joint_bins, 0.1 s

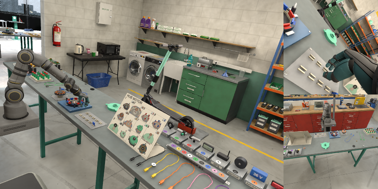R joints 13 10 -12 120 31 14 -48, 476 -163 107, 0 -13 -99, 99 -11 1, 13, tips 13 26 105, 20 52 105, 5 52 106. Torso joints 554. Base. Camera -276 -1400 773, 70 62 -34, 69 -70 15

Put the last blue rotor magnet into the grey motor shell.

140 137 129 114 132 138 112 42 128 128 128 128 128 128 128 128 128 128 128 128 128
